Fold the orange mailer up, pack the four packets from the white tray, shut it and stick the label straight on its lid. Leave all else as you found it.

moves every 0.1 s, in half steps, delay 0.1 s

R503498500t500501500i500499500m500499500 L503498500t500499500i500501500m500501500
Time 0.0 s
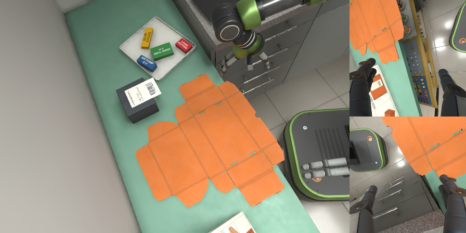C565 R536689373500600500400500500126t500425646i512574647m488574647e598603386 L581689284452588500588548500126t500575645i512426647m488426647e678618284

R498498504501508504500t500509500i500491500m500491500 L493494501502490503500t500491500i500509500m500509500
R493496508503522510500t500512500i500488500m500488500 L476486501506476505500t500488500i500512500m500512500
R488494514502534516500t500511500i500489500m500489500 L460478501509464508500t500489500i500511500m500511500
R488492517503540518500t500510499i500490499m500490499 L454474500511458507500t500489500i500511500m500511500
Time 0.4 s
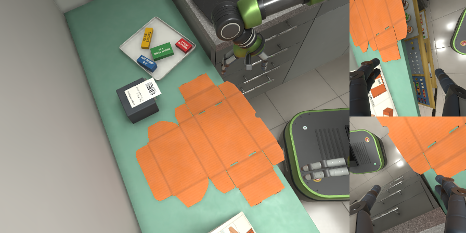C565 R535689374497600501400497507112t500435646i512563647m488563647e599604386 L579688284451587498587549508112t500565646i512436647m488436647e678618284

R489490519503542518500t500511500i500489500m500489500 L456474501513456507500t500489500i500511500m500511500
R491486517503542518500t500511500i500489500m500489500 L457474500515454506500t500489500i500511500m500511500
R497484515501542517500t500512500i500488500m500488500 L460472501515454506500t500489500i500511500m500511500
R498482514499544516500t500511500i500489500m500489500 L463472501515454503500t500489500i500511500m500511500
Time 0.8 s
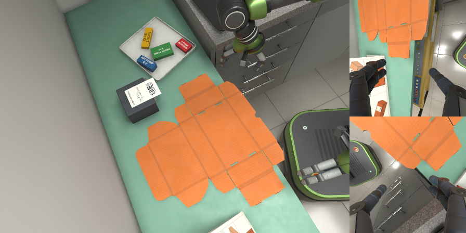C565 R533687377488599505405487530086t500448646i512551647m488551647e605608389 L571684284449585491579551533087t500553646i512449647m488449647e673619285

R502480516498544514500t500511500i500489500m500489500 L464472503515456503500t500489500i500511500m500511500
R503478518497544512500t500511500i500488500m500488500 L464472503517456502500t500489500i500511500m500511500
R507474515497544512500t500512500i500488500m500488500 L465472504517456502500t500489500i500512500m500512500
R508472514496544511500t500512500i500488500m500488500 L468470504517456499500t500488500i500512500m500512500
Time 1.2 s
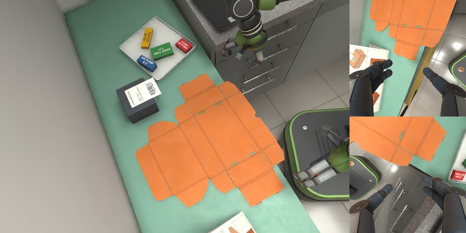C565 R532684380481598508417480553059t500461646i512537647m488537647e613612391 L565679284450586486567548557061t500539646i512462647m488462647e668620285

R513470513493544511500t500512500i500488500m500488500 L472470506519456498500t500488500i500512500m500512500
R516468511492544509500t500503500i500499500m500499500 L472470506520458497500t500491500
R520466510491544507500t500510497i500492498m500492498 L475470510522458496500t500491497i500508498m500508498
R522464508491546507500t500505500i500495500m500495500 L474470512522458496500t500496500i500504500m500504500
